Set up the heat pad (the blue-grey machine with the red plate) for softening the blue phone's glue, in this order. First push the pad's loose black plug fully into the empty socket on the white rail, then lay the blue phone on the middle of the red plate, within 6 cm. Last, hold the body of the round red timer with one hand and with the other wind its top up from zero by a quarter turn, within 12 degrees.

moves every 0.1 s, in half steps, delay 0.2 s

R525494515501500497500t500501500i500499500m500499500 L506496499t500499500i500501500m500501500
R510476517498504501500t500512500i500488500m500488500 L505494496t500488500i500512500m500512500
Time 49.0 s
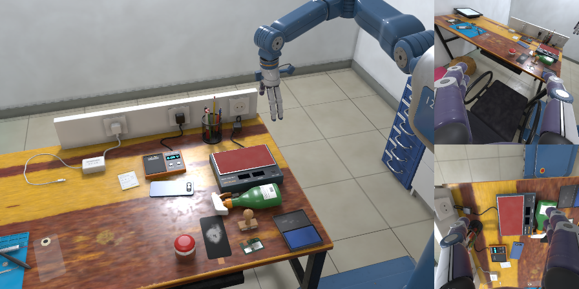C540 R544703542509600504526501403126t500425646i512574647m488574647e611630583 L544691342439538569571489569126t500575645i512426647m488426647e635609329

R524492517501508497500 L495492509500498500500i500512500m500512500
R519490526499518498500t500510499i500490499m500490499 L480486536501498502500t500490499i500511499m500511499
R511484541501526497500t500507499i500490499m500490499 L464476564502498504500t500493500i500511500m500511500
R506482550501532497500t500506500i500489500m500489500 L454470584502496504500t500494500i500510500m500510500
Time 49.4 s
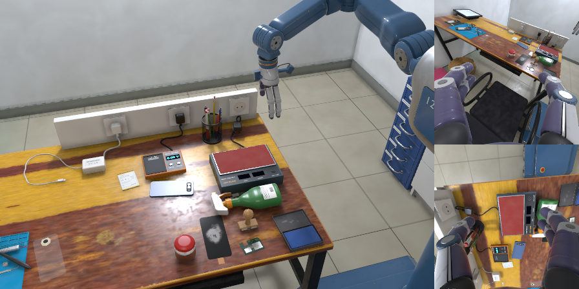C540 R541699542508600504520502402107t500437646i512561647m488561647e609620581 L542690344438538569571489570107t500563646i512439647m488439647e633608331

R502480550501536497500t500506500i500488500m500488500 L449468588t500494500i500505500m500505500
R503476547503538496500t500506500i500488500m500488500 L449466588499496503500t500494500i500504500m500504500
R502474546504538498500t500507500i500488500m500488500 L450466590497494504500t500499500i500504500m500504500
R504476545502538499500t500508500i500488500m500488500 L450466590497494504500t500485501i500517500m500517500
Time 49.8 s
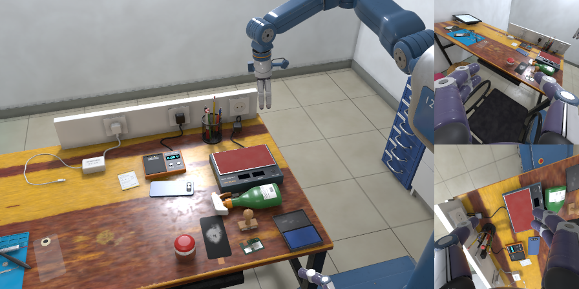C540 R536696550510599503494503400085t500445646i512547647m488547647e608616579 L530684363436537568570490571091t500555646i512447647m488447647e623600342

R504476547502538499500t500509500i500488500m500488500 L450464595497496504500t500498500i500501500m500501500
R505476548501538497500t500509500i500495500m500495500 L450464595497496504500t500484499i500509500m500509500
R507476548502538499500t500509500i500495500m500495500 L451464596498494505500t500505499i500492500m500492500
R508476545500538500500t500509500 L452466596499494507500
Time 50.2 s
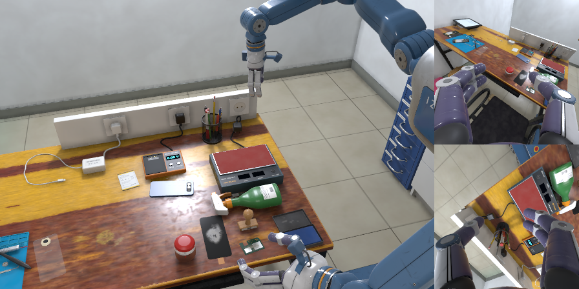C540 R533692558511599501468505406062t500455646i512534647m488534647e607613578 L518677382434537565568493573074t500547646i512456647m488456647e613592359

R509474547501540502500t500501500i500498500m500498500 L452466596502496508500
R510474549501540502500t500511498i500489498m500489498 L451464598502496508500
R511476546501538502500t500505500i500499500m500499500 L452464600500494509500t500501500
R511478546503536501500t500505500 L455466597499494507500
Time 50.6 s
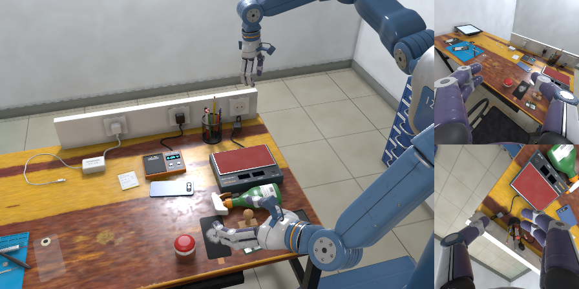C540 R529688566509600499442504418050t500463645i512530646m488530646e608613578 L507670401430535562565496576085t500552646i512450647m488450647e605588380

R512476543503538501500 L457466591501492506500
R512476543500540500500 L465472576501494506500
R512476543500538500500 L480480556501496506500
R512476543503538501500 L491486533
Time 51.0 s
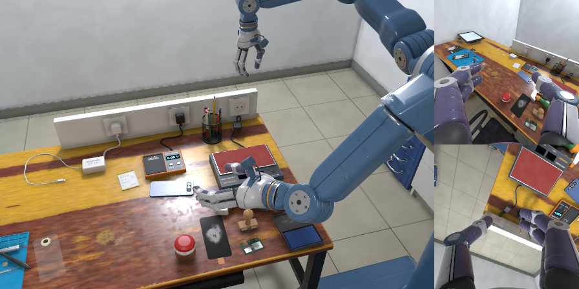C540 R527684574508600497423504437046t500468645i512531647m488531647e608612578 L497665419426533558562499579086t500552646i512449647m488449647e603588400

R513476541504538503500
R514476540502538504500 L504496505
R517476541502538504500
R517476541502536504500
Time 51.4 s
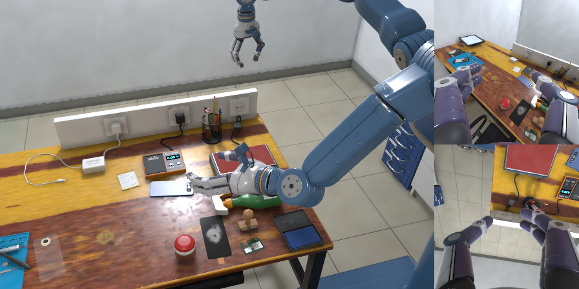C540 R525680582505600497408503460046t500468645i512531647m488531647e607611577 L495663423424531558561500579086t500552646i512449647m488449647e603588403

R518478538500534504500
R521482530500528504500 L506498504
R521488521502522504500
R521492512501512502500
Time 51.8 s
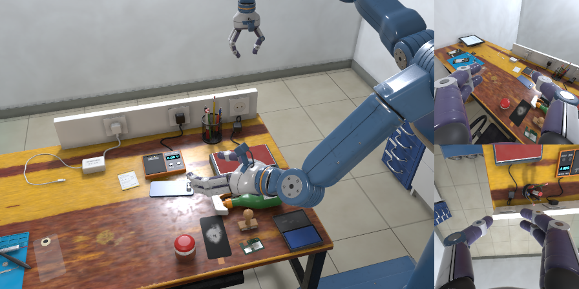C540 R524676589501600496401500483046t500468645i512531647m488531647e608612578 L495663423424531558561500579086t500552646i512449647m488449647e603589403

R522494505
hold
hold
hold
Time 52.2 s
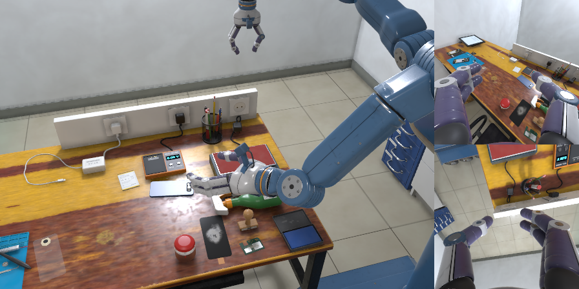C540 R524675591499600497401499488046t500468645i512531647m488531647e609613578 L495663423424531558561500579086t500552646i512449647m488449647e603588403

hold
hold
R527496501 L509496505
hold
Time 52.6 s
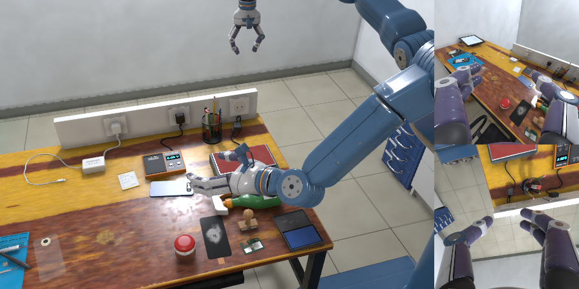C540 R524675591499600497401499488046t500468645i512531647m488531647e609613578 L495663423424531558561500579086t500552646i512449647m488449647e603588403

L509496505
hold
hold
hold
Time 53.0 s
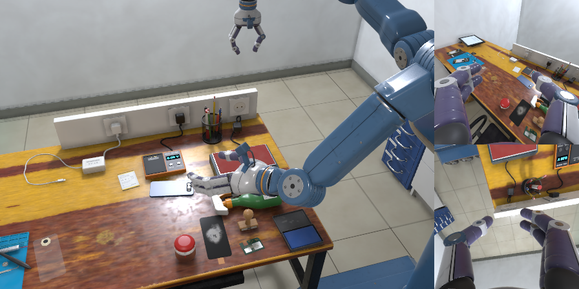C540 R524675591500600497401499488046t500468645i512531647m488531647e609613579 L496663423424531558561500579086t500552646i512449647m488449647e603588404

R523500502 L506502504
R525508501e465476472 L507510506e475546481
R525518501e467488472 L507520506e476558483
R522528500e467498472 L505528506e478568482
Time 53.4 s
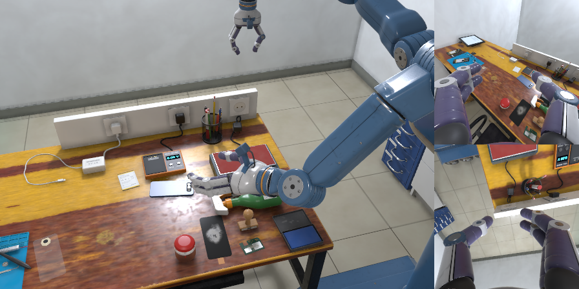C540 R524676591500600497401499488046t500468645i512531647m488531647e609614579 L496664423424531558561500579086t500552646i512449647m488449647e603589404

R521534501e464504471 L504536505e477574480
R522542500e465508472 L506544504e475580481
R522550500e466514474 L505552502e472584478
R522554500e466514474 L506552504e472584478
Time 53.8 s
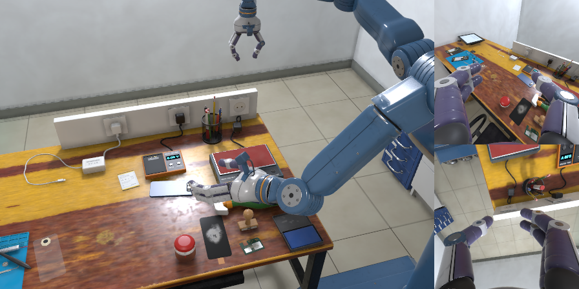C540 R524684591500600497401499488046t500468645i512531647m488531647e609622579 L496672423424531558561500579086t500552646i512449647m488449647e603597404

R522546500e466510474 L504546505e474580482
R522536500e467508473 L506538504e478574482
R522534500e467508473 L506536504500500500500e478574482
R522538500e467510473 L506540504e478576482
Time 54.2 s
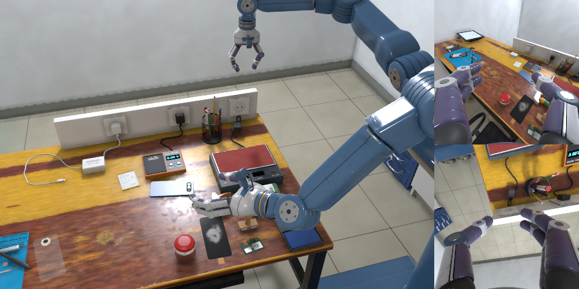C540 R524694591500600497401499488046t500468645i512531647m488531647e609631579 L496682423424531558561500579086t500552646i512449647m488449647e602607403

R521542501e467510473 L506542504e475578481
R521540501e467510473 L506542504e477578480
R521540501e467512473 L504542505e477578480
R521538501e467512473 L506540504e478576482
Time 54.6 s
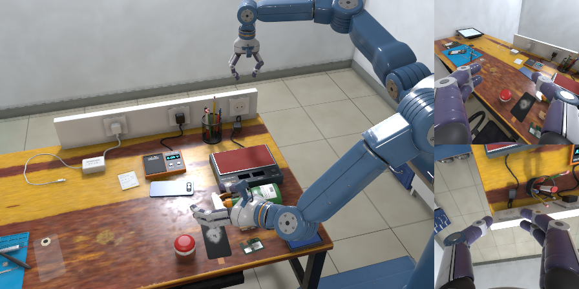C540 R524704591500600497401499488046t500468645i512531647m488531647e609640579 L496691423424531557561500580086t500552646i512449647m488449647e602616403

R521540501e467512473 L506540504e478576482
R521540501e468512475 L505540502e478576482
R521540501e468512475 L504542503e477576480
R520538500e468512475 L504540505e478574482
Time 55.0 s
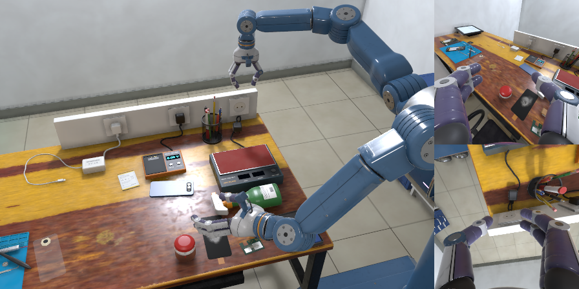C540 R524713591500600497401499488046t500468645i512531647m488531647e608649578 L496700423424531557561500580086t500552646i512449647m488449647e602625403

R520538500e468512475 L506538504e479574483
R520536500e468512475 L506536504e481572483
R521542501e468516475 L505542502e478578482
R519542502e468516475 L504542503e478576482
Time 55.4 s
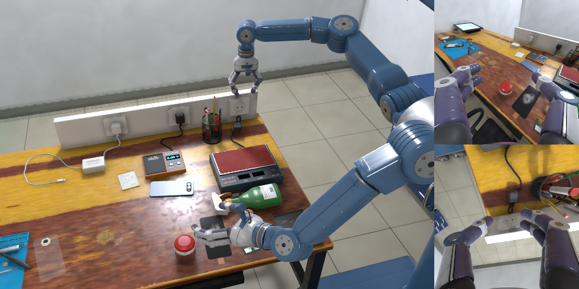C540 R525721591500600497401499488046t500468645i512531647m488531647e608658578 L496709423424531557561500580086t500552646i512449647m488449647e602634403

R518542500e469516477 L505544502e478576482
R518540500e471514476 L506542504e479574483
R518538500e471514476 L506538504e479574483
R518540500e471516476 L506540504e479574483
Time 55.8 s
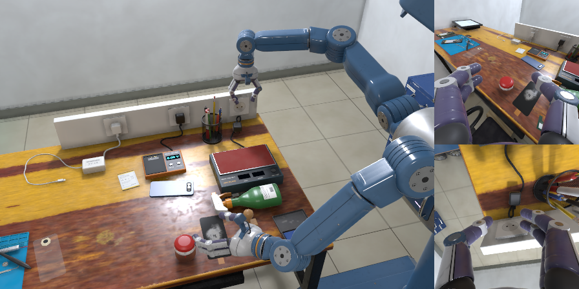C540 R524731591500600497401499488046t500468645i512531647m488531647e608667578 L496718423424531557561500580086t500552646i512449647m488449647e602643403

R518538500e471516476 L504540503e479574483
R518536500e471514476 L504538503e479572483
R518530500e471512476 L505530502e482568484
R518522500e471506476 L505522502e484560485
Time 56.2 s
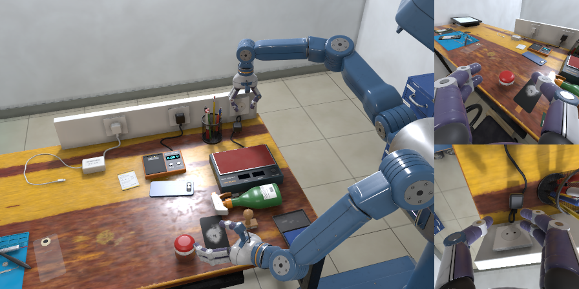C540 R524739591500600497401499488046t500468645i512531647m488531647e608675578 L496727423424531557561500580086t500552646i512449647m488449647e602652403

R517510499e471492476 L506512504e482548484
R517502499
hold
hold
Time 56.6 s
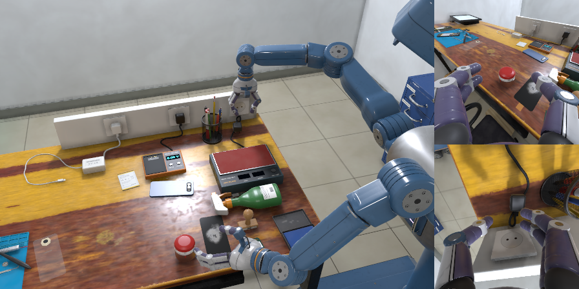C540 R525742591500600497401499488046t500468645i512531647m488531647e608679578 L496730423424531557561500580086t500552646i512449647m488449647e603656403

hold
R514502498504500500500 L504498503
R511506495512502501500
R506512490519504502500
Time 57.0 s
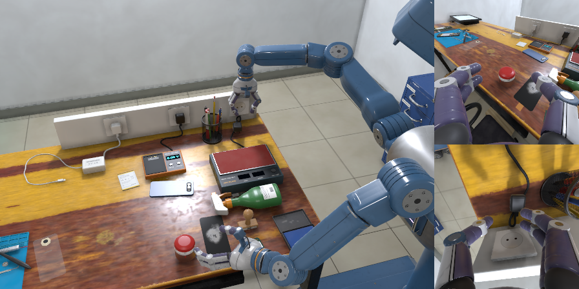C540 R524743591500600498401499488046t500468645i512531647m488531647e608679578 L496730423424531558561500580086t500552646i512449647m488449647e603656403

R504518485525504501500
R499524483531504501500
R497528484534504502500
R498530487534504502500
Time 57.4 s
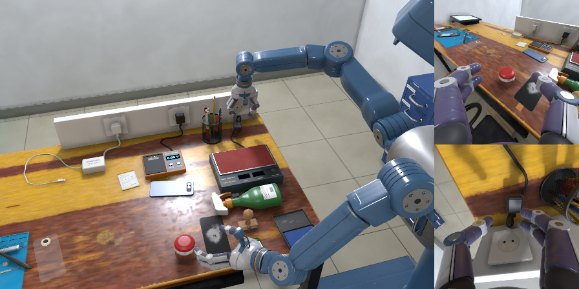C540 R522747588499599516400500491046t500468645i512531647m488531647e606677576 L496730423424531557561500580086t500552646i512449647m488449647e603656403

R503530492529504501500
R505530496521504503500
R506526499512502503500
R510518502507500501500
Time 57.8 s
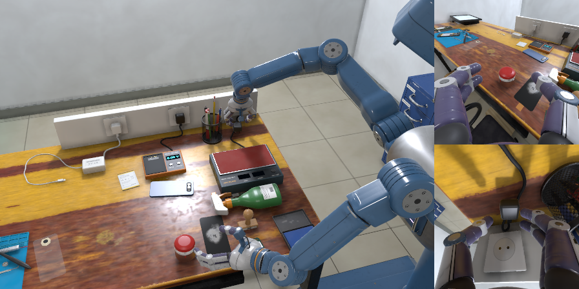C540 R519754586498593536400501494046t500468645i512531647m488531647e601672571 L496730423424531557561500580086t500552646i512449647m488449647e603656403

R512508506
R512502506
hold
hold
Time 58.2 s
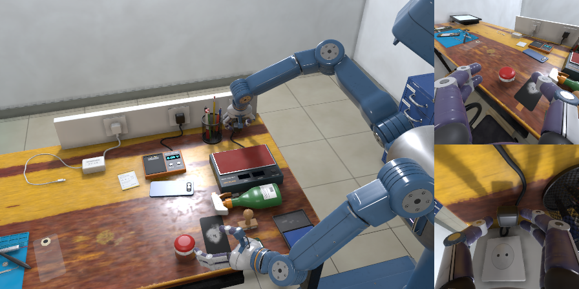C540 R519757586498592539400500493046t500468645i512531647m488531647e599673570 L496730423424531557561500580086t500552646i512449647m488449647e603656403

R512496503t500505500i500494500m500494500
Rt500503500i500497500m500497500
Rt500516496i500487497m500487497
Rt500505500i500495500m500495500
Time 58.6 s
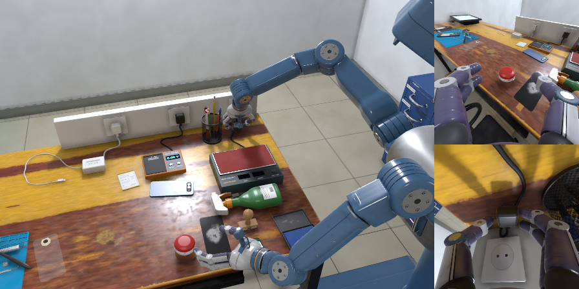C540 R518757586498592539400500493040t500471645i512528647m488528647e599672570 L496730423424531558561500580086t500552646i512449647m488449647e603656403

Rt500500501i500500501m500500501
Rt500513496i500490497m500490497
Rt500529488i500478492m500477492
Rt500537480i500470487m500470487
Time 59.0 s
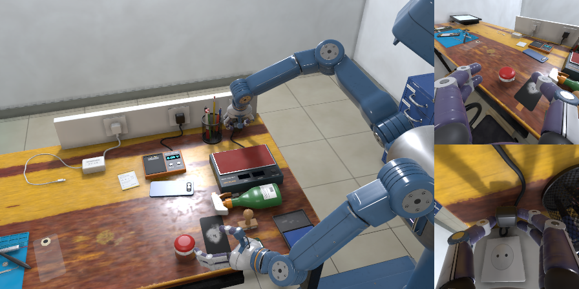C540 R518757586498592539400500493032t500475645i512525646m488525646e599672570 L496730423424531558561500580086t500552646i512449647m488449647e603656403

hold
Rt500536480i500469487m500469487
hold
hold
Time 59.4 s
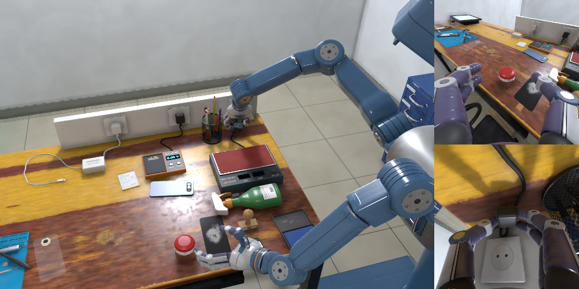C540 R518757586498592539400500493029t500478644i512524646m488524646e599672570 L496730423424531558561500580086t500552646i512449647m488449647e603656403

hold
hold
R511496504
hold
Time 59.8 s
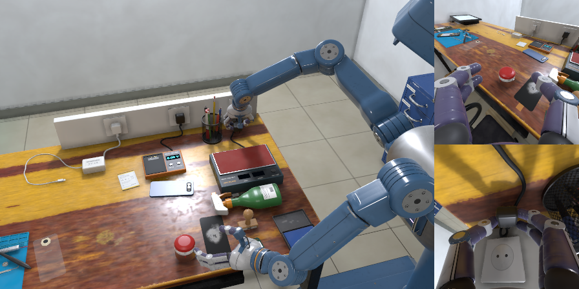C540 R518757586498592539400500493029t500478644i512524646m488524646e599673570 L496730423424531558561500580086t500552646i512449647m488449647e603656403

hold
hold
R515486504
R518476500
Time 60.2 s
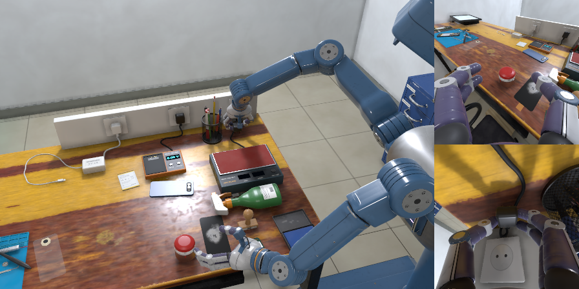C540 R518757586498592539400500493029t500478644i512524646m488524646e599672570 L496730423424531558561500580086t500552646i512449647m488449647e603656403

R521466497500496496500
R522464496501490493500
R522470496504480489500
R525478497507472486500
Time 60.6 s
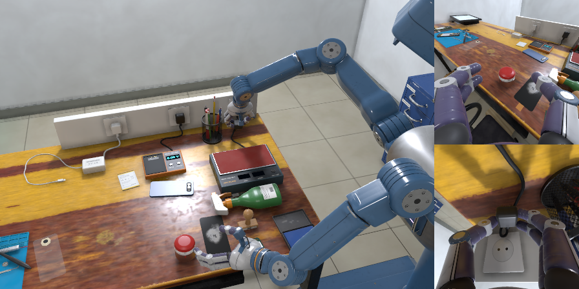C540 R519752585498592539401502490029t500478644i512524646m488524646e601671571 L496730423424531558561500580086t500552646i512449647m488449647e603656403

R526484499508468483500
R524488500508468483500
R523490498508466483500
R521488499508466483500
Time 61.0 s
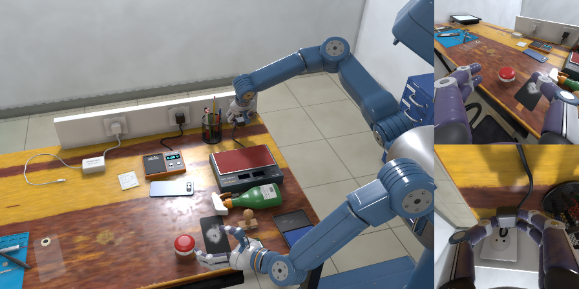C540 R522749584498590544406514469029t500478644i512524646m488524646e603671572 L496730423424531558561500580086t500552646i512449647m488449647e603656403

R522488500508468483500
R522490500507468481500
R522490500508468480500
R522488500508468480500
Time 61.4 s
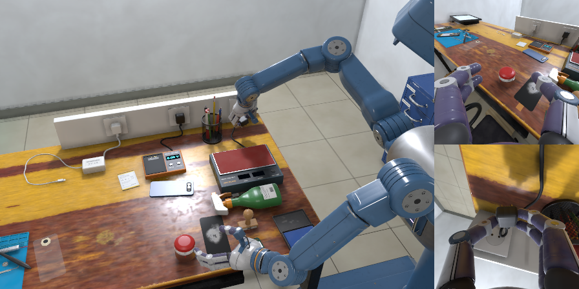C540 R524747582498588548419526448029t500478644i512524646m488524646e604671573 L496730423424531558561500580086t500552646i512449647m488449647e603656403

R522488500509468482500
R521490501509468482500
R520490504510468480500
R519490502510468480500
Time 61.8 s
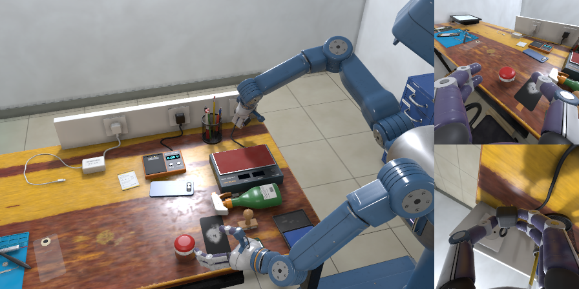C540 R525745581497584553438540433029t500478644i512524646m488524646e605672574 L496730423424531558561500580086t500552646i512449647m488449647e603656403

R519490502510468480500
R520492504509470478500
R519492507509470478500
R516490506510470480500
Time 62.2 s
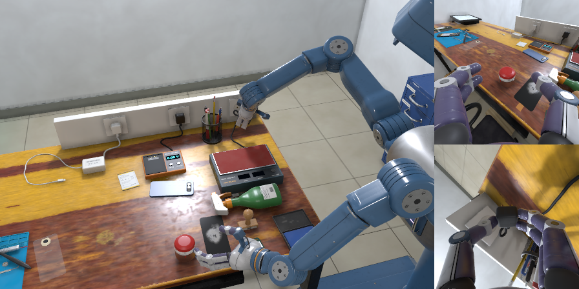C540 R526744581496581559461553424029t500478644i512524646m488524646e605671573 L496730423424531558561500580086t500552646i512449647m488449647e603656403

R516490506510470480500
R517492508511470477500
R518494509511470477500
R515492508511470477500
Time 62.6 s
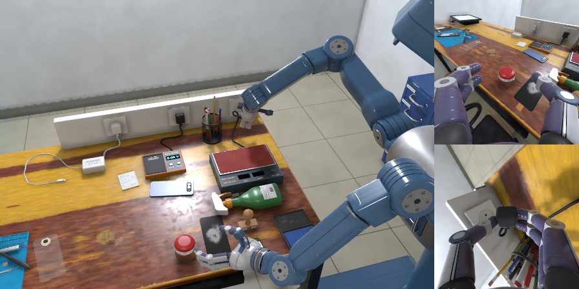C540 R527742581494577564488563423029t500478644i512524646m488524646e606671573 L496730423424531558561500580086t500552646i512449647m488449647e603656403

R516492510511472477500
R516492510513472476500
R516494510510472475500
R515494513510472475500
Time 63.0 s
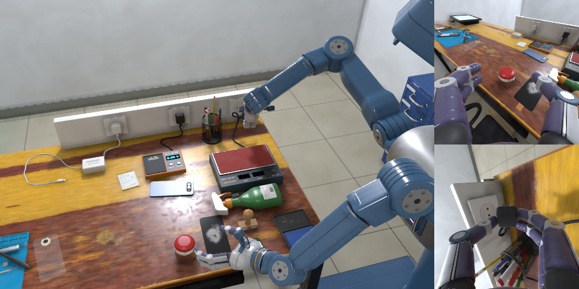C540 R527742582492572569514569429029t500478644i512524646m488524646e606671574 L496730423424531558561500580086t500552646i512449647m488449647e603656403

R513496514510472475500
R513496514512472474500
R513496514512472474500
R516496515512474474500
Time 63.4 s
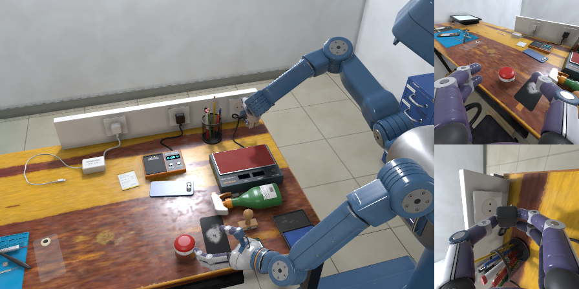C540 R527741583490568573540569441029t500478644i512524646m488524646e606673574 L496730423424531558561500580086t500552646i512449647m488449647e603656403

R515498517512474474500
R515498517512474474500
R514498515511474472500
R514498515511474472500
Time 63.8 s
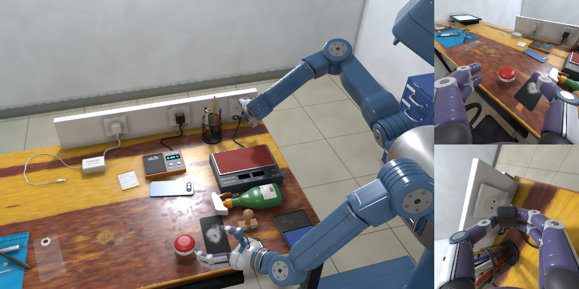C540 R527741584488563576563565456029t500478644i512524646m488524646e606675575 L496730423424531558561500580086t500552646i512449647m488449647e603656403

R512500516513474472500 L505498502
R513502518513474472500
R513502518513476472500
R512502516511476472500
